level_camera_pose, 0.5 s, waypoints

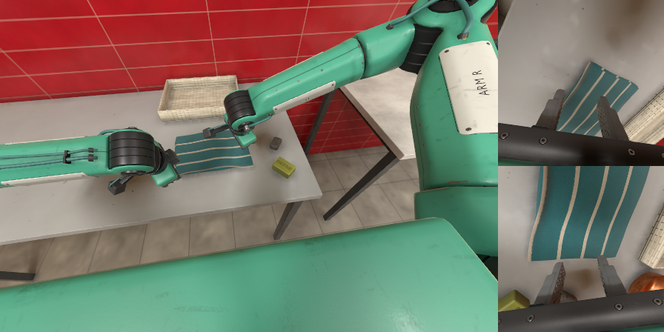R -34 443 429, -8 90 42, -53 -40 75, 45. L -234 442 299, -7 90 42, -54 -39 74, 45. Base. Head -9 54. Camera 549, 0 82 58, 100 0 0
R492611357492590542447460575045 L441610325493590542446461574045 B500500500 E500500

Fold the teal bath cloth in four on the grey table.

R477610380496599516412489546045 L452609332497599517411490545045
